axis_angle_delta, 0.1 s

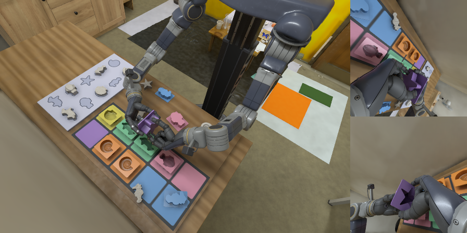R 584 -12 182, 0 100 -1, 100 0 -4, 49, tips 15 2 124, 16 89 125, 6 44 64, -10 41 57, -21 41 52. L 590 8 189, 0 -100 0, -50 0 87, 34, tips 14 -13 124, 14 -80 126, 6 -44 67, -10 -42 58, -22 -40 54. Base. Camera 812 249 783, -45 -30 -84, -63 78 6

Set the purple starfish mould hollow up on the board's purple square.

right position: 0.0 -0.6 0.0; gripper: 3.5; thumb: 0.1 1.5 0.0; index: 0.1 -1.4 0.0; middle: 0.0 0.1 -0.1; ring: -0.1 0.1 -0.1; little: 0.0 0.1 -0.1
left position: -0.1 1.4 0.0; gripper: 3.5; thumb: 0.0 0.0 0.0; index: 0.1 -0.2 0.0; middle: 0.0 0.0 0.6; ring: 0.0 0.1 0.4; little: 0.1 0.0 0.3
